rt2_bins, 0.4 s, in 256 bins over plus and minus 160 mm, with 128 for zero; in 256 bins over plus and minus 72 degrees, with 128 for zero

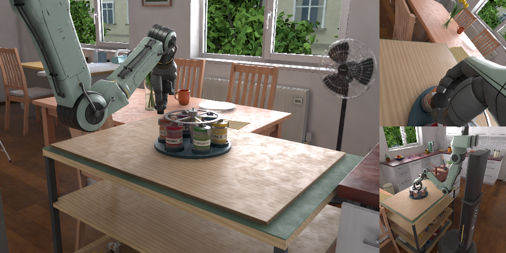R 573 125 173, 0 0 -100, 76 65 0, 31, tips 19 30 148, 31 79 150, 8 80 150, -13 52 68. Base. Camera -305 -811 457, 71 65 -27, 67 -74 1

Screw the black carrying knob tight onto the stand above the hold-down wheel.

0 183 92 152 128 128 154 220 128 128 128 128 128 128 128 128 128 128 128 128 128 128 128
